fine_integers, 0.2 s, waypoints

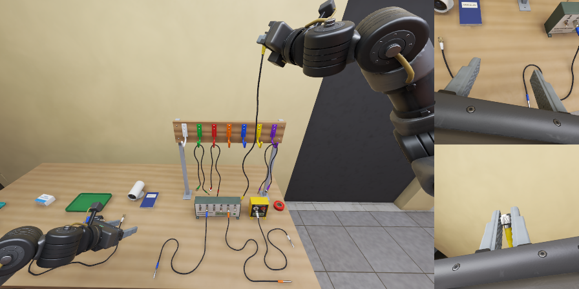R 677 -134 800, 95 32 9, 32 -85 -42, 14. L 492 348 209, 67 -23 -71, -33 -95 0, 75. Base. Head 0 31. Camera 140 0 787, 85 0 -52, 0 -100 0
67696,-13392,79978,-18154,1032,-18436,1391,49188,34789,20890,27494,-4605,11418,7476,0,0,0,-8,5487

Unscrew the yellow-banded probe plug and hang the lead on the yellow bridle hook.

70516,-14674,79964,-18154,1033,-18435,0,49197,34791,20871,27494,-4605,11417,7476,0,0,-1,-36,5510
